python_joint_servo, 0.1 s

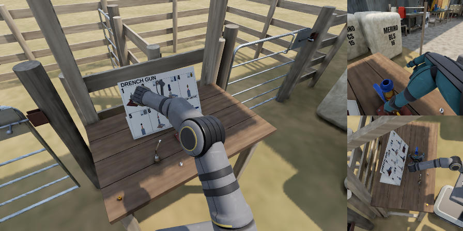R joints -7 50 25 62 113 -104 4, 570 8 212, 50 -51 -69, -71 -70 0, 60, tips 12 -10 103, 13 89 104, 5 36 65. Torso joints 592. Base. Camera 22 147 710, 72 -11 -68, -15 -99 0
arm.servo_j([-0.121, 0.868, 0.439, 1.086, 1.979, -1.822, 0.063])
arm.gripper.move(0.060)
arm.move_thumb(0.012, -0.010, 0.103)
arm.move_index(0.013, 0.089, 0.104)
arm.move_middle(0.005, 0.036, 0.065)
torso.move(0.592)
base.move(0.000, 0.000, 0.000)

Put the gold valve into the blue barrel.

arm.servo_j([-0.131, 0.849, 0.446, 1.110, 1.983, -1.827, 0.073])
arm.gripper.move(0.047)
arm.move_thumb(0.012, 0.003, 0.104)
arm.move_index(0.013, 0.081, 0.105)
arm.move_middle(0.005, 0.036, 0.063)
